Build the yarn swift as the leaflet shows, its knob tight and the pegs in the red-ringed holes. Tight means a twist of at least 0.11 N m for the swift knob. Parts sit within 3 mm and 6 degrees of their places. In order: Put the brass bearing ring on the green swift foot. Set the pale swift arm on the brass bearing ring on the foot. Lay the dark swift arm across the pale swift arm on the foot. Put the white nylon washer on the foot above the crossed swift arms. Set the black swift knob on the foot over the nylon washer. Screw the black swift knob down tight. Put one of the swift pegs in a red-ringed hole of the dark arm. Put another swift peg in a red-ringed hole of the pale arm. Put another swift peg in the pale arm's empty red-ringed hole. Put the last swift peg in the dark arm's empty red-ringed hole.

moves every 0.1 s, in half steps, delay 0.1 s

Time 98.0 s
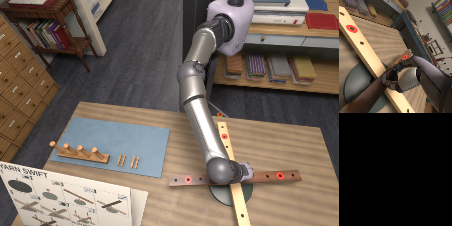C556 R551664294500600500598500522025t512519604i519556605m505558605r492536547e513604356

hold
hold
R501500503t502520494i500490497m499488495
R501504503500506500500t502524492i499488496m499486494
R499504502500540500500t502521494i499490497m500488495
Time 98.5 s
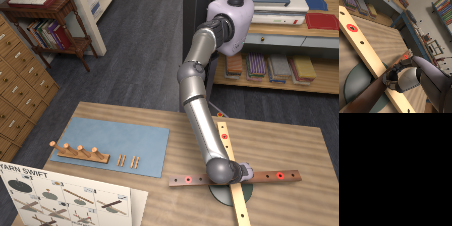C556 R551664294500600500598500522025t512520604i520556605m505558605r492536547e513604356

R498502503499580502500t501519495i499492498m500489496e410496543
R498500503499612502500t501518496i499493498m500491497
R498500503500626500500t501514497i499494499m500492498
R499502502499626497500t501511498i499495499m500492498
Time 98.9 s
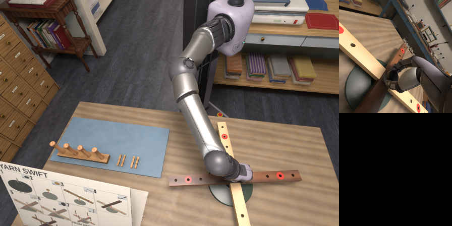C556 R551665294498600500600502492025t512520604i521556605m505559605r492536547e504603361

R501502503498622496500t501507499i499495499m500492498
R503502502498618496500t501504499i499495499e453528534
R503502502497618498500t500503499m500493498e469530520
R502502501497620498500
